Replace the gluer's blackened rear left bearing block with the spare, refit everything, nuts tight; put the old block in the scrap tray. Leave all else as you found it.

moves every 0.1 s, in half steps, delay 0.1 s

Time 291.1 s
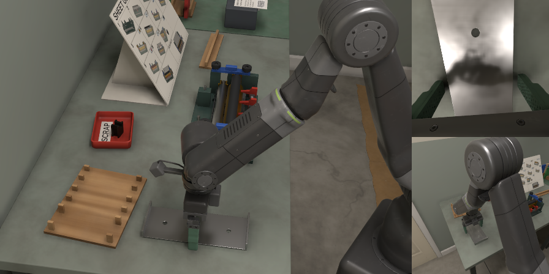C538 R509723455500600500511500599090e565591443

R502500499498500501490
R503500500500500500490
R503500500500500500490
hold
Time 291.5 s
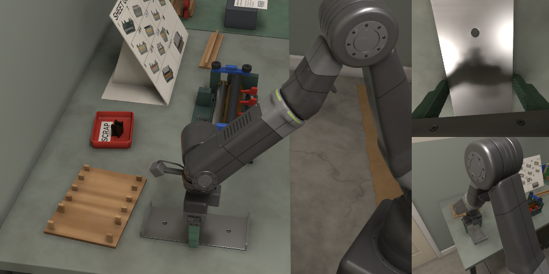C538 R509723455500600500511500599089e565591443

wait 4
R501476502498506501500
R502450506498512501500
R503420520500528500500
R503402539500544500500
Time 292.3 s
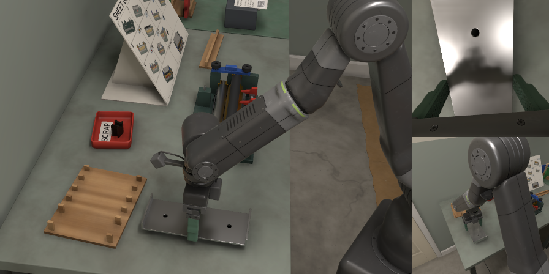C538 R509714456500600499522501598089e571587445

R503402564500554500500
R505416586500556500500
R503436603500554500500
R504452610500552500500
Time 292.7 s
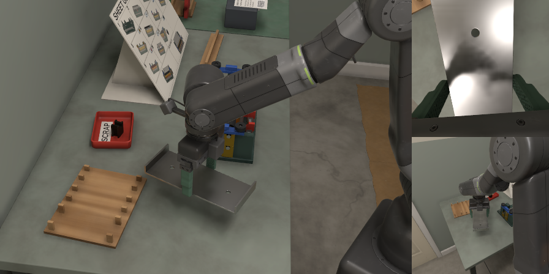C538 R509696473500600499558501581089e581582452

R506466616502548499500
R506474619503546500500
R504482620503546500500
R505488621500544500500
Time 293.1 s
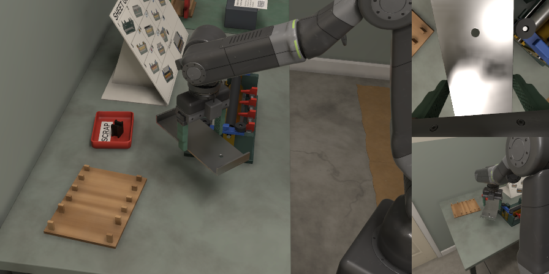C538 R509691498500600499583500556089e580584462

R505492621500542500500
R505494621500542500500
R505494621502544499500
R505496621503544500500
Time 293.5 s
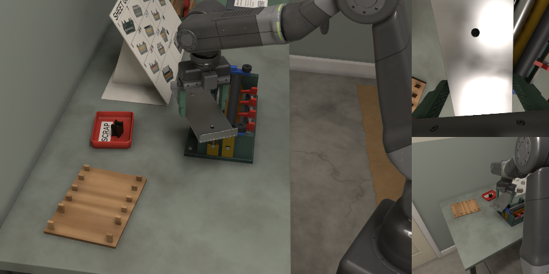C538 R509689524500600499596500526089e575589474

R506504619501546502500
R506510610500546500500
R504516584500536500500
R503520552503526500500
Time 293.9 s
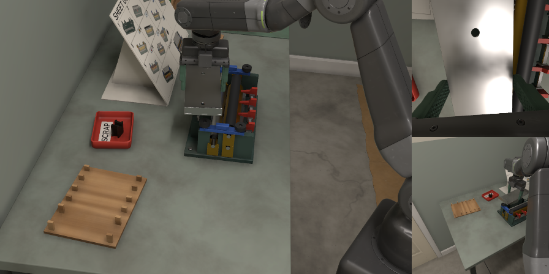C538 R510692547500600498600500495089e570596487

R502512522503514500500
hold
hold
R503498500
R503498500
